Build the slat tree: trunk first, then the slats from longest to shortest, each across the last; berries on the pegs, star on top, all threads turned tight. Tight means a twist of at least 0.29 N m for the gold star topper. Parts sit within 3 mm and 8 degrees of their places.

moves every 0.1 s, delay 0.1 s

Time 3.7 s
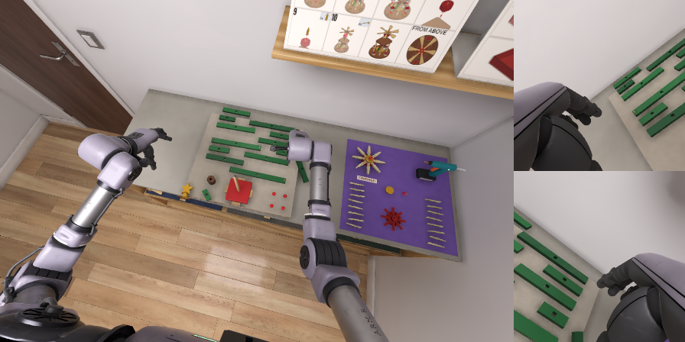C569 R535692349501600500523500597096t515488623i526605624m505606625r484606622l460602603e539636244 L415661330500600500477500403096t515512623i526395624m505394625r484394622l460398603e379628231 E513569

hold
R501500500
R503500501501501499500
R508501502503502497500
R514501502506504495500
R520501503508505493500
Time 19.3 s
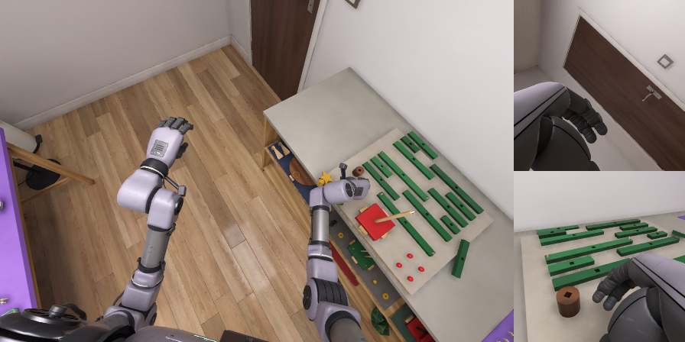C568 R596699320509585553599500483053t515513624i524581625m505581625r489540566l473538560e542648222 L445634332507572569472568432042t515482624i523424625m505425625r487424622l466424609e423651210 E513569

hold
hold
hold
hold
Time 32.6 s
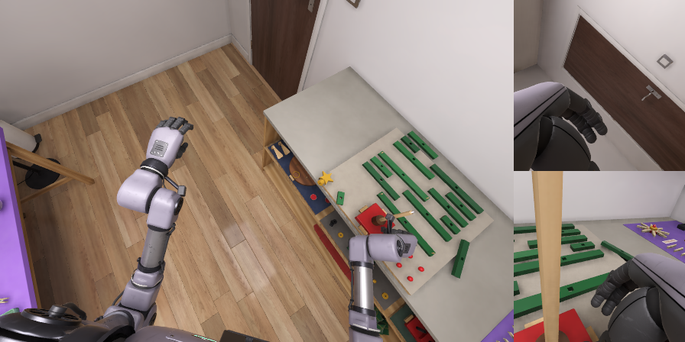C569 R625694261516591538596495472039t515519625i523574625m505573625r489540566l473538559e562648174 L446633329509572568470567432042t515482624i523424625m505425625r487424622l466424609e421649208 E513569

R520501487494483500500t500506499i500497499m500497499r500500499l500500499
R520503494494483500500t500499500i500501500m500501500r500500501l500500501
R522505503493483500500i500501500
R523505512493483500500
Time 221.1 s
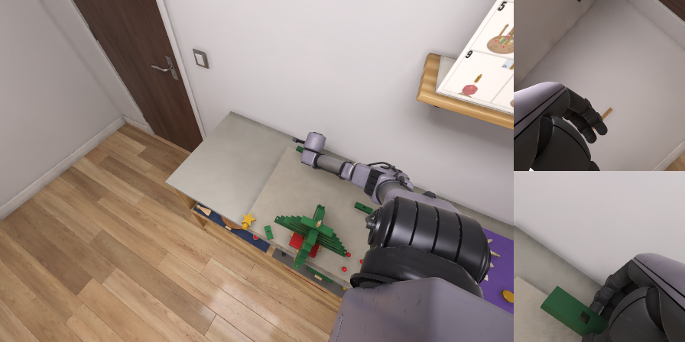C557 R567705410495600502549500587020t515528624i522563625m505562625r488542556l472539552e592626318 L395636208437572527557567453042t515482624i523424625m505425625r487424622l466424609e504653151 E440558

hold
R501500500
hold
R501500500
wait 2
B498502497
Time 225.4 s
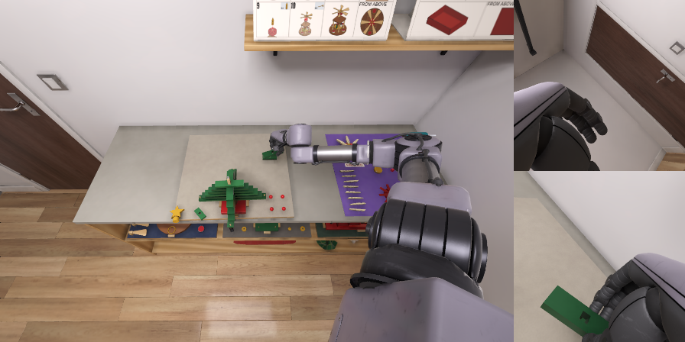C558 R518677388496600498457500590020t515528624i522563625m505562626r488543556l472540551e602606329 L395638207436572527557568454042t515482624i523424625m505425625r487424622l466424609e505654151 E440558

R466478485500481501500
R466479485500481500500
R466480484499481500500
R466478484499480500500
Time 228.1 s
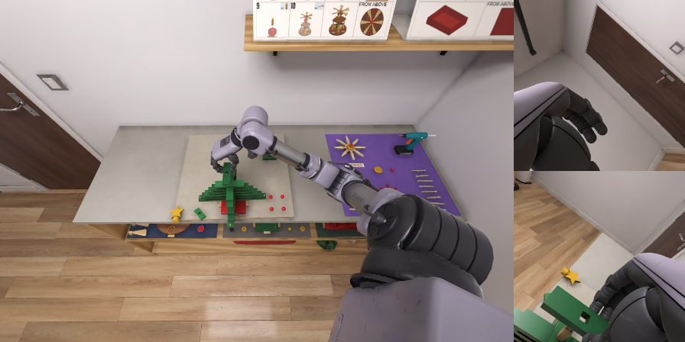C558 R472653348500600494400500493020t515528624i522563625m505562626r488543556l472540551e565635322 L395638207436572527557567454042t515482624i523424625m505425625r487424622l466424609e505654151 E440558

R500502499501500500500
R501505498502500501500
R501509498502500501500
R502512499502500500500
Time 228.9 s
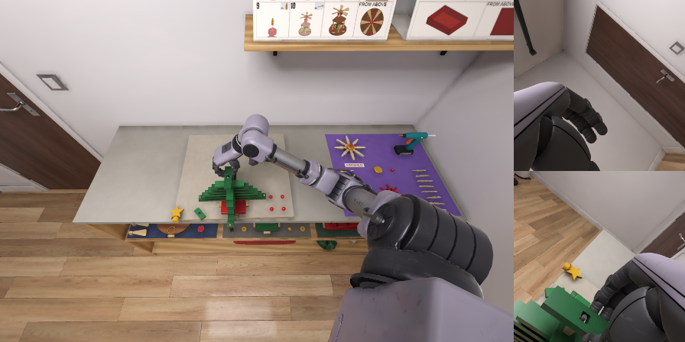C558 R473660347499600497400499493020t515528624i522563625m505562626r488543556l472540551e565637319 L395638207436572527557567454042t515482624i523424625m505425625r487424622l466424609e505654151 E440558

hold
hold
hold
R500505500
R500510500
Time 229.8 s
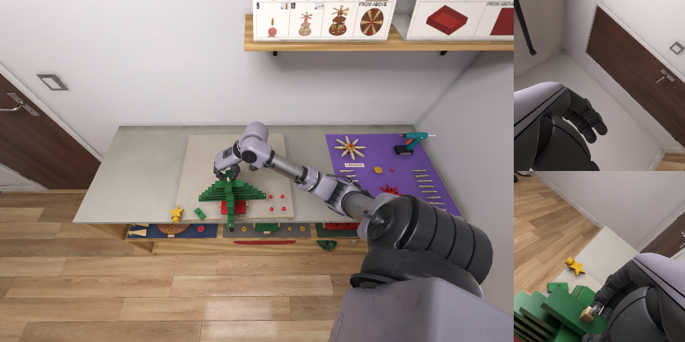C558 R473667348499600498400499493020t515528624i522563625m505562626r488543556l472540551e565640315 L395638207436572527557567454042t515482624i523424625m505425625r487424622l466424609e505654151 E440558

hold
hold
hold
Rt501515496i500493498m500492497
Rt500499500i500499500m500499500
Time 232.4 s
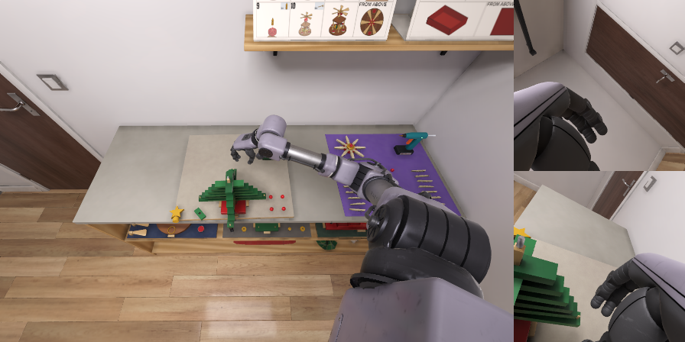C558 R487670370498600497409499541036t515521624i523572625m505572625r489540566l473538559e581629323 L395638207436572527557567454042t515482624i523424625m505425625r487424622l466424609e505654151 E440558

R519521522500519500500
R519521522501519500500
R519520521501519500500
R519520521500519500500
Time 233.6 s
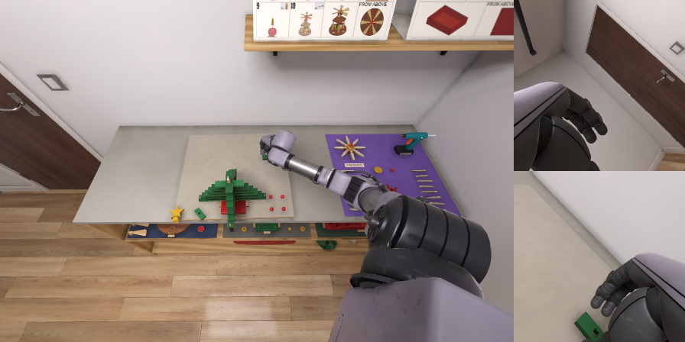C558 R511696398495600499469500595036t515521624i523572625m505572625r489540566l473538559e578636316 L395638207436572527557568454042t515482624i523424625m505425625r487424622l466424609e505654151 E440558

R518520522500519500500
R517517519500516500500
R513514515500513500500
R508509509500508499500
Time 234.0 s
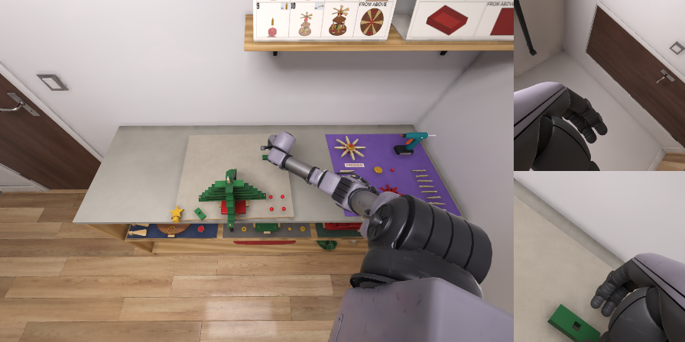C558 R518704407494600499494500600036t515521624i523572625m505572625r489540566l473538559e570638317 L395638207436572527557568454042t515482624i523424625m505425625r487424622l466424609e505654151 E440558

hold
hold
R500499500501500500500
hold
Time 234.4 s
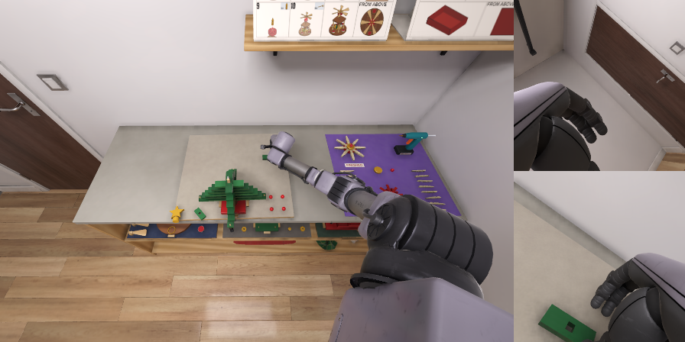C558 R520705408495600500499500600036t515521624i523572625m505572625r489540566l473538559e567638317 L395638207436572527557567454042t515482624i523424625m505425625r487424622l466424609e505654151 E440558

R500500500
R500503500
R500508501
R499513501
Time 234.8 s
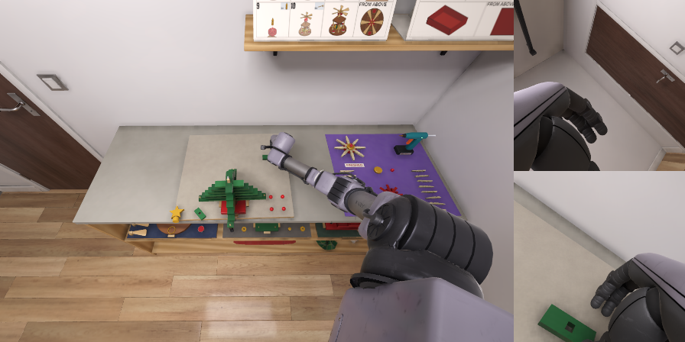C558 R520706408495600500499500600036t515521624i523572625m505572625r489540566l473538559e567639317 L395638207436572527557567454042t515482624i523424625m505425625r487424622l466424609e505654151 E440558

R499518501
R500520501
R500518500
R500513500
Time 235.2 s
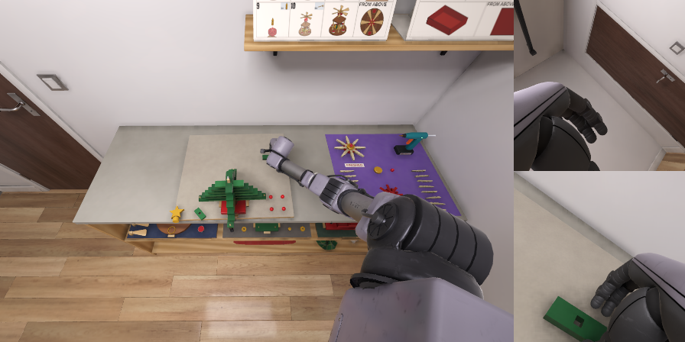C558 R520714409495600500499500600036t515521624i523572625m505572625r489540566l473538559e562640316 L395638207436572527557568454042t515482624i523424625m505425625r487424622l466424609e505654151 E440558

R500507500
R500503500
R500502500
Rm500501500
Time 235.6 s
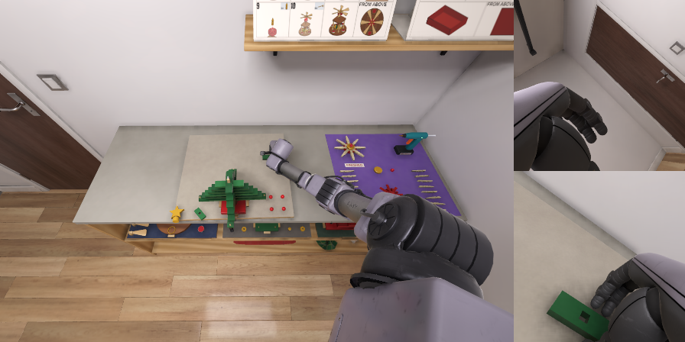C558 R520716409495600500499499600036t515521624i523572625m505572625r489540566l473538559e559640316 L395638207436572527557568454042t515482624i523424625m505425625r487424622l466424609e505654151 E440558

hold
Rt500503500i500497500m500498500
Rt500504500i500496500m500496500
Ri500496500
R500501499t500504500i500496500m500496500
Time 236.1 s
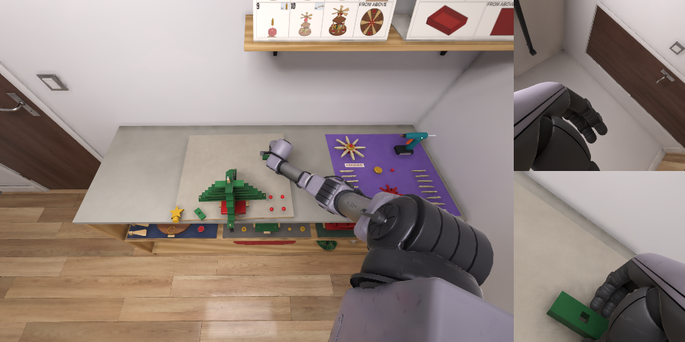C558 R520716409495600500499499600032t515523624i522569625m505570625r489540566l473538559e558640316 L395638207436572527557568454042t515482624i523424625m505425625r487424622l466424609e505654151 E440558

Rt500504500i500496500m500496500
Rt500504500i500496500m500496500
Rt501505500i500496500m500496500
Rt501505500i500495500m500496500
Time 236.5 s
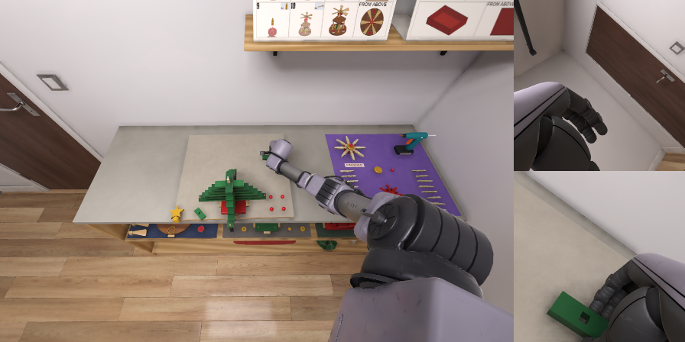C558 R519716409495600500499500600025t514524624i522564625m505565625r489540566l473538559e558640316 L395638207436572527557568454042t515482624i523424625m505425625r487424622l466424609e505654151 E440558

Rt501501500i500499500m500496501
Rt501503499m500501500
Rt501515496i500494498m500496498r500500499l500500499
Rt502527492i499488496m500492496r500500497l500500497
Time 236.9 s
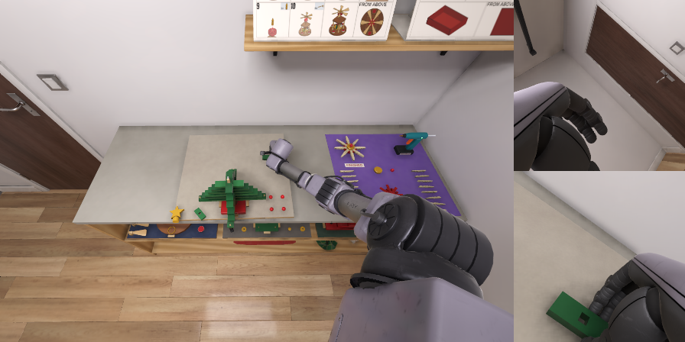C558 R519716409495600500499500600024t515524625i522563625m505563625r489540566l473538559e558640316 L395638207436572527557568454042t515482624i523424625m505425625r487424622l466424609e505654151 E440558

Rt503533488i499484494m500486494
Rr500500497l500500498
R500499500i499483494r500500497l500500498
R500496500r500500497l500500498
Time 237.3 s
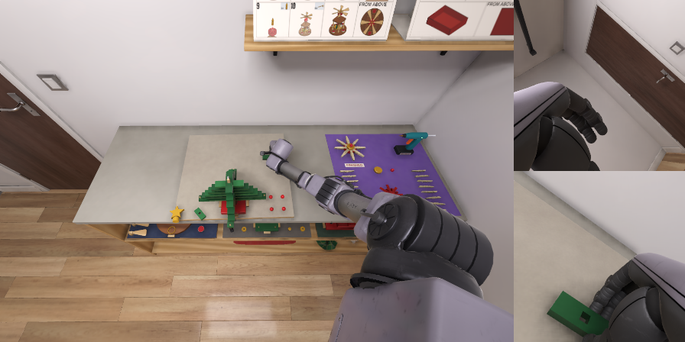C558 R519716409495600500499500600020t514528624i522563625m505563625r489540562l473538556e558640316 L395638207436572527557568454042t515482624i523424625m505425625r487424622l466424609e505654151 E440558

R501489500m500485493r500500497l500500498
R501481500
R500479500r500501497l500501498
R499483500
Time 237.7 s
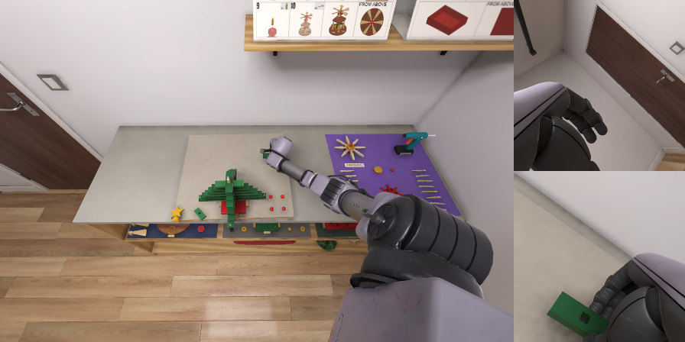C558 R520711409495600501499499600020t514528624i522562625m505563625r489540559l473538554e562640316 L395638207436572527557567454042t515482624i523424625m505425625r487424622l466424609e505654151 E440558

R500490500
R500495500t505530489r500501499l500501498
hold
hold
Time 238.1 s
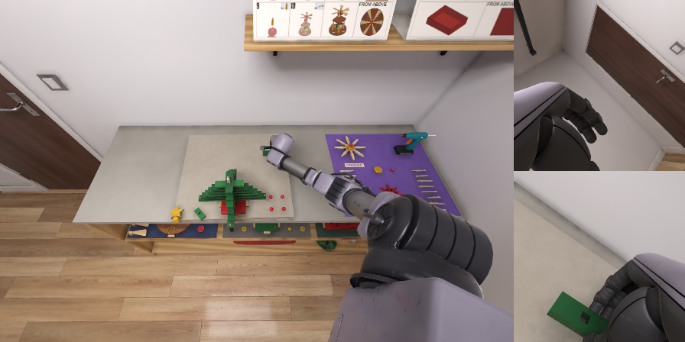C558 R519707409495600500499499600020t514527624i522562625m505563625r488542557l472539551e566639317 L395638207436572527557567454042t515482624i523424625m505425625r487424622l466424609e505654151 E440558

hold
R496493493
R490485485
R484475476
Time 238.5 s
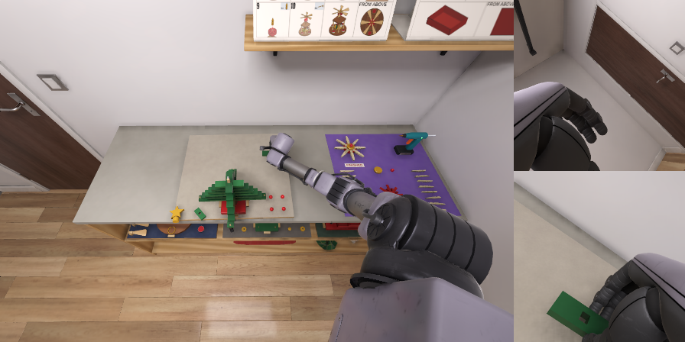C558 R518705407495600500499499600020t514527624i522562625m505562625r488542556l472539551e567639316 L395638207436572527557568454042t515482624i523424625m505425625r487424622l466424609e505654151 E440558

R479470470
R477466467500499500500
R477466466
R477466467
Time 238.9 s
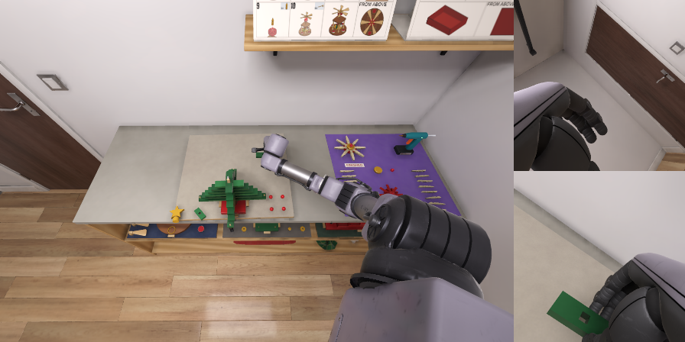C558 R510692394495600501498499600020t514527624i522562625m505562625r488542556l472539551e573640313 L395638207436572527557567454042t515482624i523424625m505425625r487424622l466424609e505654151 E440558

R477466466499499501500
R477466466
R478467467
R476465467500499500500
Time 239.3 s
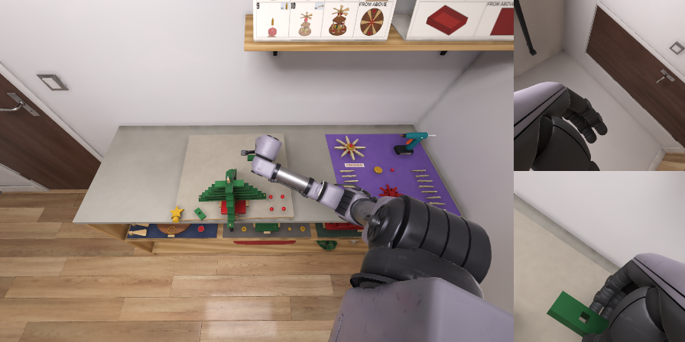C558 R501678380494600501498499600020t515527624i522562625m505562625r488542556l472539551e572643309 L395638207436572527557567454042t515482624i523424625m505425625r487424622l466424609e505654151 E440558

R476465467
R476466466
R476466466
R476466466
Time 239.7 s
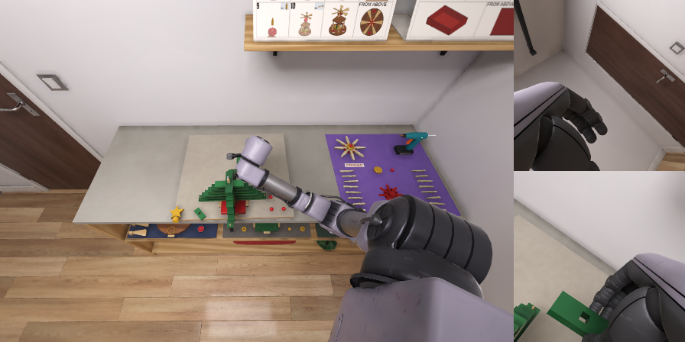C558 R491664366494600501497499600020t515527624i522562625m505562625r488542556l472539551e560649301 L395638207436572526557568454042t515482624i523424625m505425625r487424622l466424609e505654151 E440558

R476466466500499500500
R476476466
R477486467
R481499472
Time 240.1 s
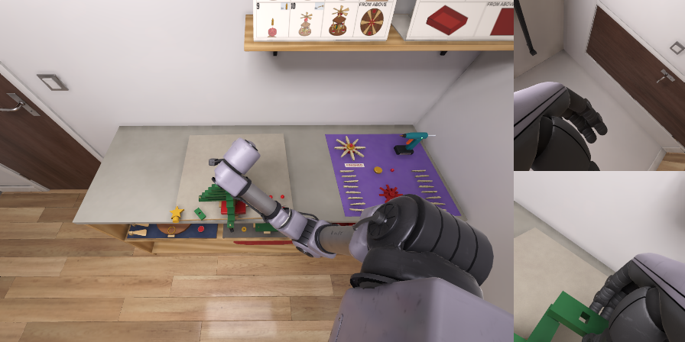C558 R482652351494600502496498600020t515527624i522562625m505562625r488542556l472539551e540652288 L395638207436572526557568454042t515482624i523424625m505425625r487424622l466424609e505654151 E440558

R486507480500499500500
R493508489
hold
hold
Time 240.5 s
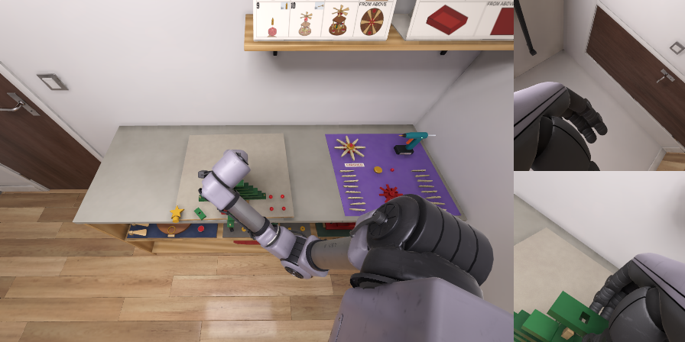C558 R477653344494600502495498600020t515527624i522562625m505562625r488542556l472539551e531653275 L395638207436572526557567454042t515482624i523424625m505425625r487424622l466424609e505654151 E440558

hold
R500503501499500500500
R500506501
R500509501500499500500
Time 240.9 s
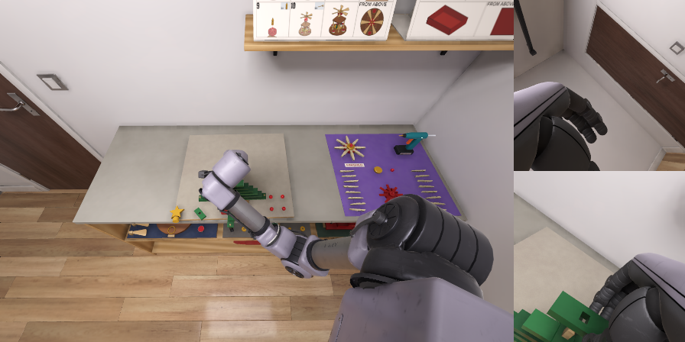C558 R477654344494600501495499600020t515527624i522562625m505562625r488542556l472539551e531653275 L395638207436572527557568454042t515482624i523424625m505425625r487424622l466424609e505654151 E440558

R501511501500499500500
R501512501
R500512500
R499510500
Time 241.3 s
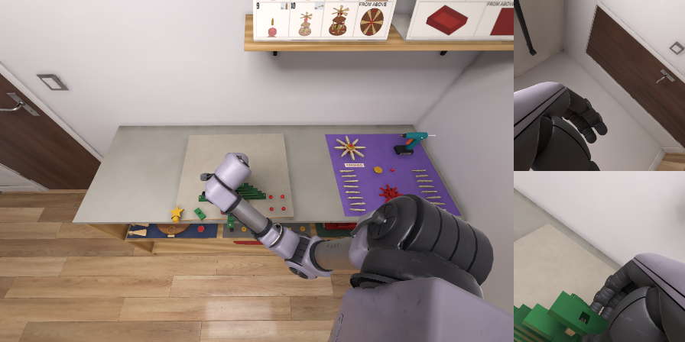C558 R477659345494600501494499600020t515527624i522562625m505562625r488542556l472539551e534654275 L395638207436572527557567454042t515482624i523424625m505425625r487424622l466424609e505654151 E440558

R500508500
hold
R500501500
hold
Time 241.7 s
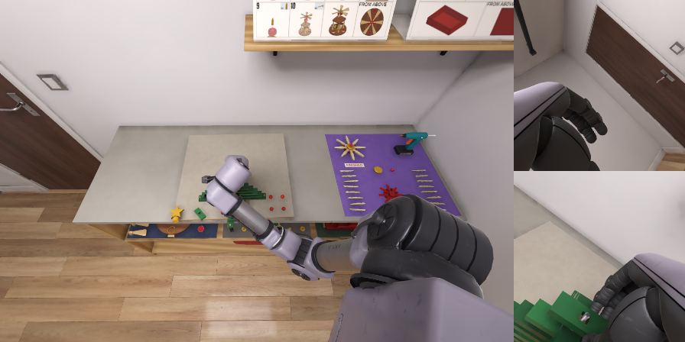C558 R477661345494600501494499600020t514527624i522562625m505562625r488542556l472539551e535654274 L395638207436572527557567454042t515482624i523424625m505425625r487424622l466424609e505654151 E440558

hold
R500502500
R500504500
R500507500
R500509500
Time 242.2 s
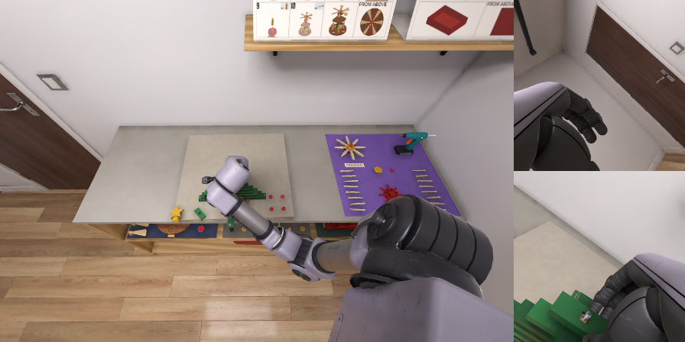C558 R477663345494600501494499600020t514527624i522562625m505562625r488542556l472539551e536654274 L395638207436572527557567454042t515482624i523424625m505425625r487424622l466424609e505654151 E440558

R500508500
R500506500
hold
hold
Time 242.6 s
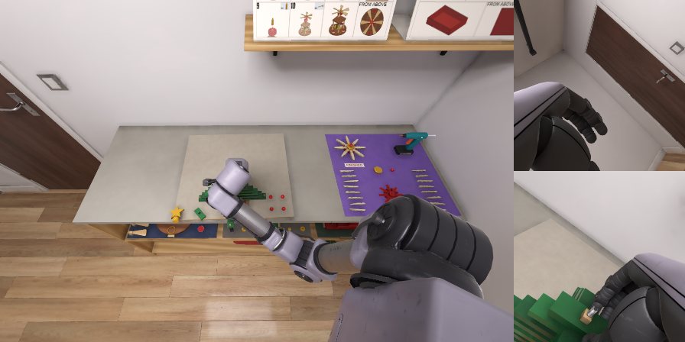C558 R477666345494600501494499600020t515527624i522562625m505562625r488542556l472539551e537655273 L395638207436572527557567454042t515482624i523424625m505425625r487424622l466424609e505654151 E440558

hold
Rt501516496i499491497m500493497
Rt500499500i500499500m500499500
Ri500501500m500501500
hold
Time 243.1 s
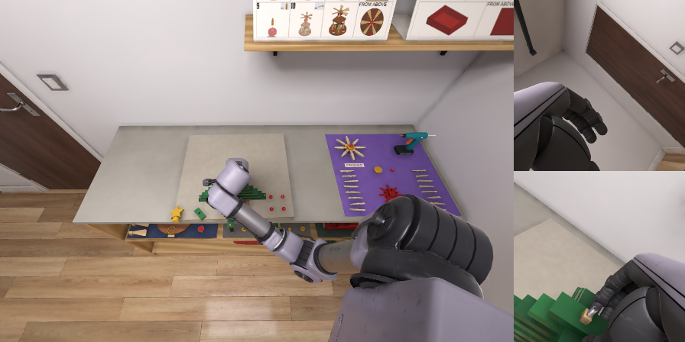C558 R477666345494600501494499600023t514525625i522563625m505563625r488542556l472539551e537655273 L395638207436572527557568454042t515482624i523424625m505425625r487424622l466424609e505654151 E440558

Rt500501500i500501500m500501500
Rt500499500i500501500m500501500
Rt500496500i501505500m500505500
Rt501494500i501508500m500508500r500499504l500499504
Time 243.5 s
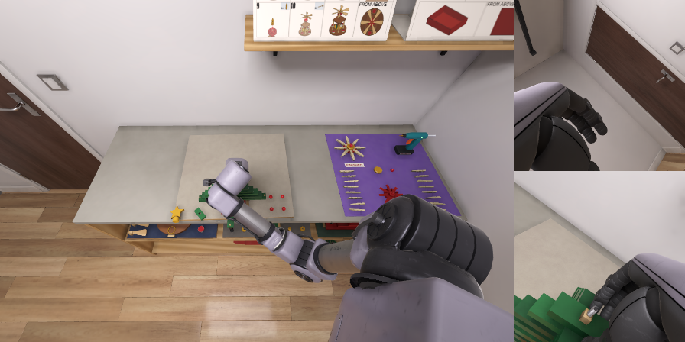C558 R477666345494600501494499600026t514524624i522565626m505565625r488542556l472539551e537655273 L395638207436572527557568454042t515482624i523424625m505425625r487424622l466424609e505654151 E440558

Ri501506500m500506500r500499505l500498506
Rr500499505l500499506
Rr500499505l500500504
Rr500499504l500500503
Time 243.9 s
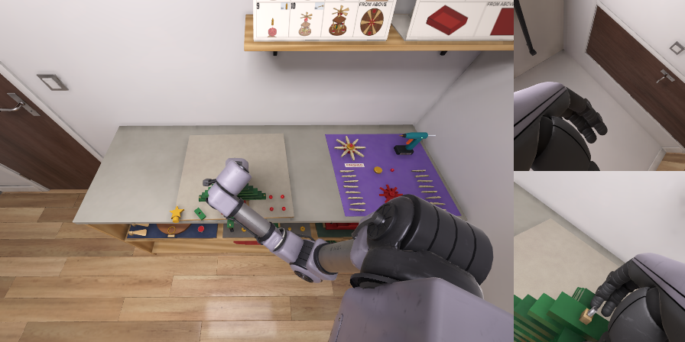C558 R477666345494600501494499600038t515519624i523572626m505572625r489541562l473538557e537655273 L395638207436572527557568454042t515482624i523424625m505425625r487424622l466424609e505654151 E440558

R501497500r500500503
R504492500t500500499
R508486500501499500500t500502500r500500501
R513481500503497501500
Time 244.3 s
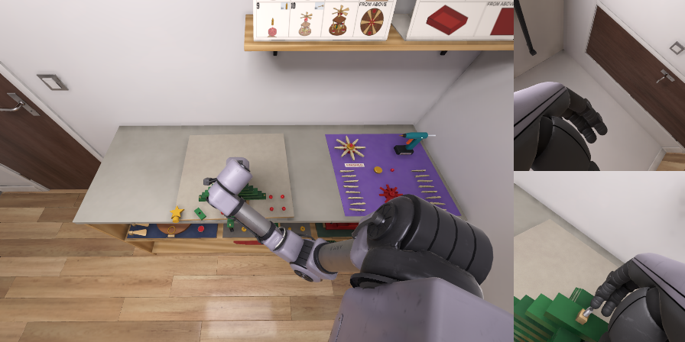C558 R478663345494600501494499600038t515519624i523572626m505572625r489540566l473538559e537655273 L395638207436572527557568454042t515482624i523424625m505425625r487424622l466424609e505654151 E440558

R511482498506493502500
R502485495509488503500
R495489493511485503500
R492490493511485503500
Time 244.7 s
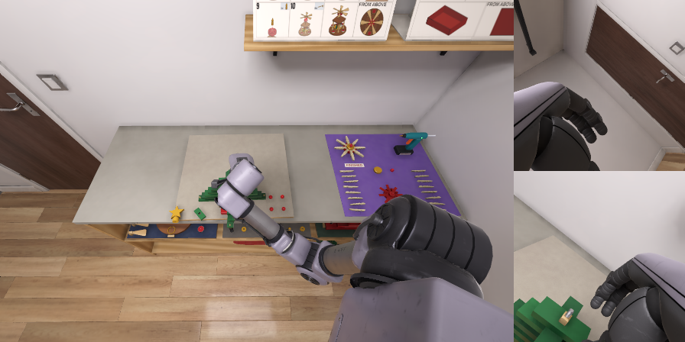C558 R480656344490599510482489598036t515521624i523572626m505572625r489540566l473538559e542655272 L395638207436572527557567454042t515482624i523424625m505425625r487424622l466424609e505654151 E440558

R493489494512484504500
R493489494512484504500
R493490494512484504500
R492490493511485504500
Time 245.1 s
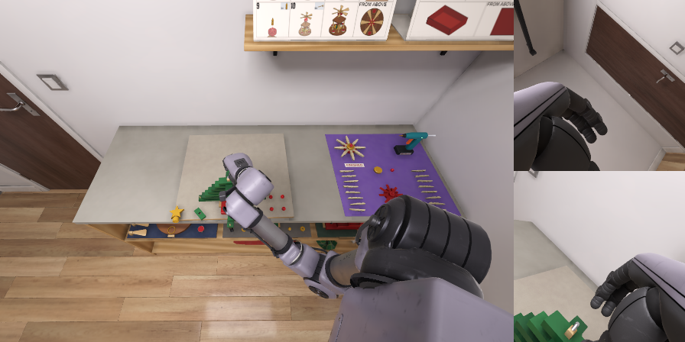C558 R477652342481595523461471587036t515521624i523572626m505572625r489540566l473538559e546656264 L395638207436572527557567454042t515482624i523424625m505425625r487424622l466424609e505654151 E440558

R493490493511485504500
R494490494512484504500
R494490495512484504500
R493490495511484505500
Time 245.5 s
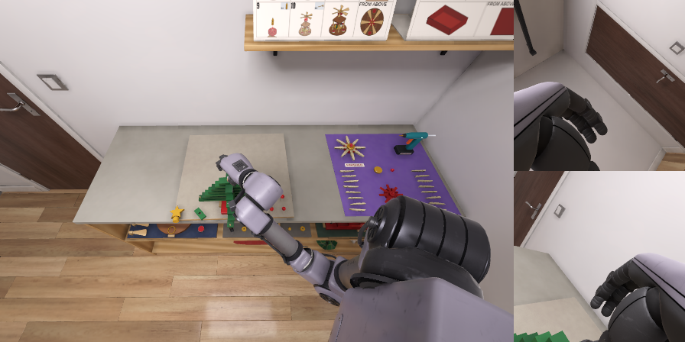C558 R474647339470589534445455570036t515521624i523572626m505572625r489540566l473538559e553656260 L395638207436572527557567454042t515482624i523424625m505425625r487424622l466424609e505654151 E440558

R493490494511484505500
R493489494512484504500
R493490495512484504500
R493490495511484504500
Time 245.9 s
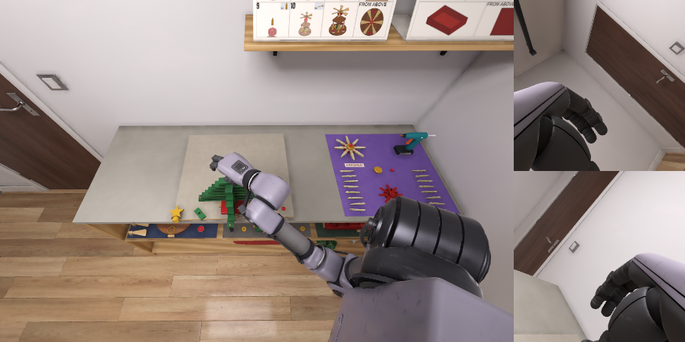C558 R470642337456581540434441547036t515521624i523572626m505572625r489540566l473538559e562656262 L395638207436572527557567454042t515482624i523424625m505425625r487424622l466424609e505654151 E440558

R495491496510486504500
R496493496507490503500
R497496498504494502500
R498498499502497501500
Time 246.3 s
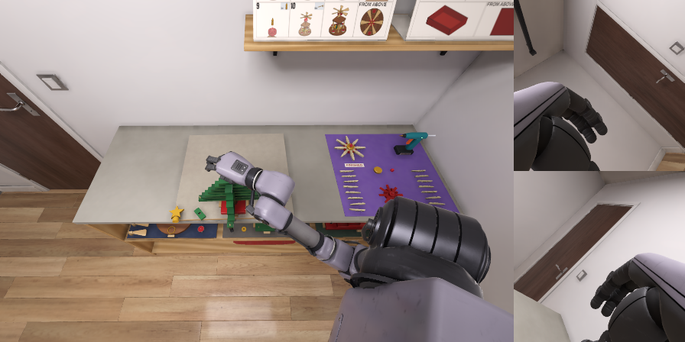C558 R468638335445573541431433527036t515521624i523572626m505572625r489540566l473538559e571655269 L395638207436572527557567454042t515482624i523424625m505425625r487424622l466424609e505654151 E440558

hold
hold
B501499501
B502495510
B505489527
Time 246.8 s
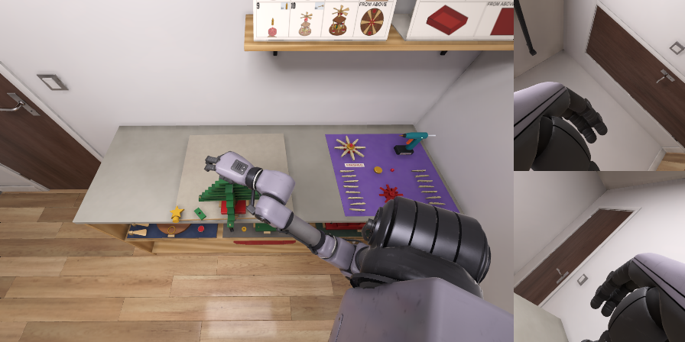C558 R467638335444572541431432525036t515521624i523572626m505572625r489540566l473538559e572654271 L395638207436572526557567454042t515482624i523424625m505425625r487424622l466424609e505654151 E440558

B508482545
R500500501 B511476557
B512474561
B512475559
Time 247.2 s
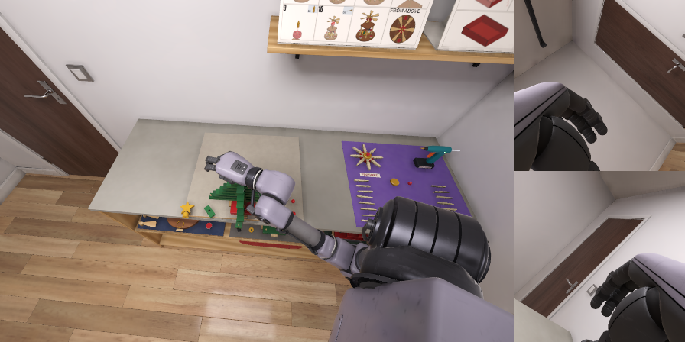C558 R468638336443572539430432523036t515521624i523572626m505572625r489540566l473538559e574654274 L399638206436572525558568455042t515482624i523424625m505425625r487424622l466424609e510654153 E440558

B510480547
B506487532
hold
hold
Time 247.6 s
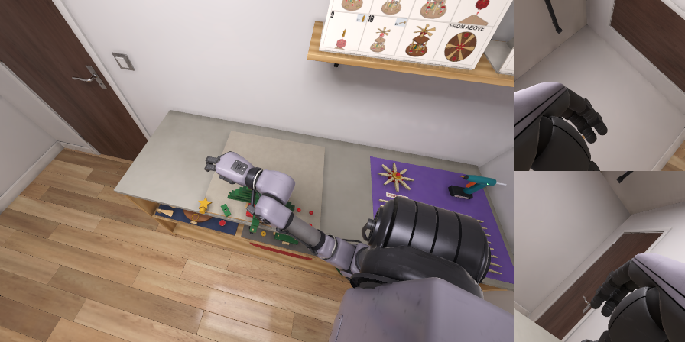C557 R469639336444572541431432525036t515521624i523572626m505572625r489540566l473538559e573656271 L397639208436572527557568454042t515482624i523424625m505425625r487424622l466424609e506656152 E440558

hold
hold
hold
hold
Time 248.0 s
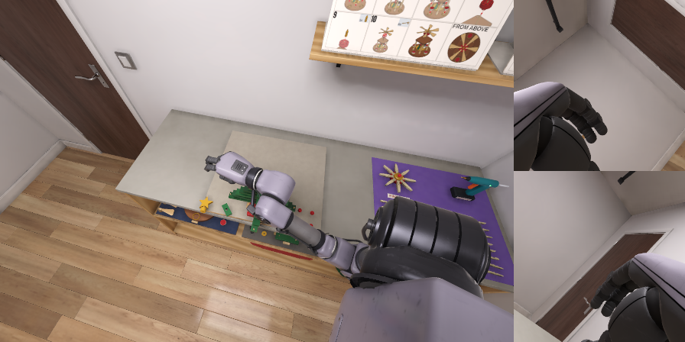C558 R470640336445572541431432525036t515521624i523572626m505572625r489540566l473538559e574656270 L396639208437572527557568453042t515482624i523424625m505425625r487424622l466424609e506656152 E440558

R498506502496502499500
R497514505492505498500
R495521507488508498500
R493525509486510498500
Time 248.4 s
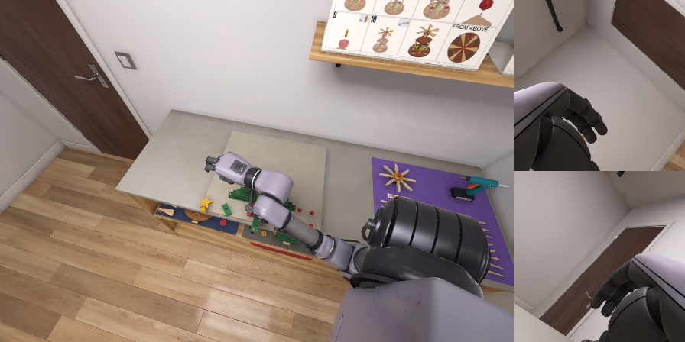C558 R469643337447575539431435531036t515521624i523572626m505572625r489540566l473538559e572656270 L396639208436572527557568453042t515482624i523424625m505425625r487424622l466424609e506656152 E440558

R492528510484510497500
R493529510484510496500
R494529510484511496500
R493527509484511497500
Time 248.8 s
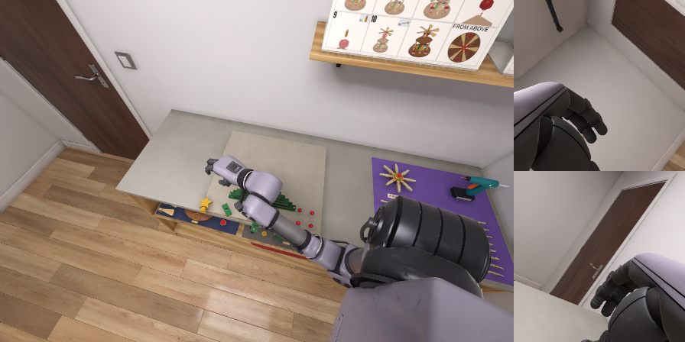C558 R466654341455585528434447554036t515521624i523572626m505572625r489540566l473538559e564657270 L396639208436572527557568453042t515482624i523424625m505425625r487424622l466424609e506656152 E440558

R493526508484512497500
R494524506486513497500
R495522503487514497500
R495522503487514497500
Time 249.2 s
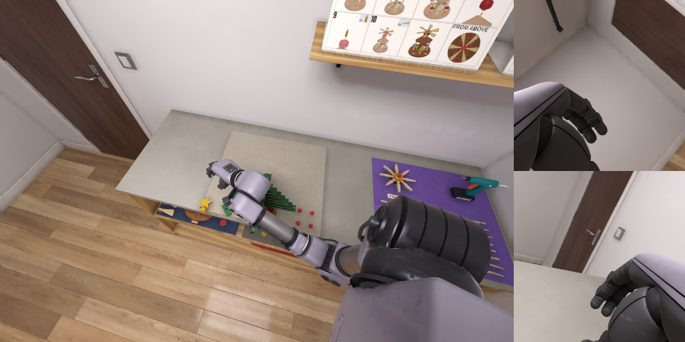C557 R464666344462591515444465575036t515521624i523572626m505572625r489540566l473538559e556658271 L396639208436572527557568453042t515482624i523424625m505425625r487424622l466424609e506656152 E440558

R494523504486514497500
R494522504487513497500
R495521503487514497500
R495519501488515497500
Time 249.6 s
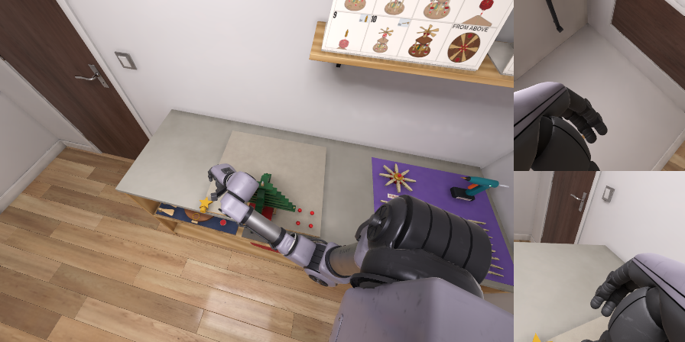C558 R462676344468595503460484590036t515521624i523572626m505572625r489540566l473538559e548657271 L396639208436572527557568453042t515482624i523424625m505425625r487424622l466424609e506656152 E440558

R495518499489516497500
R495516498490516497500
R495516498490516496500
R495515499491516496500
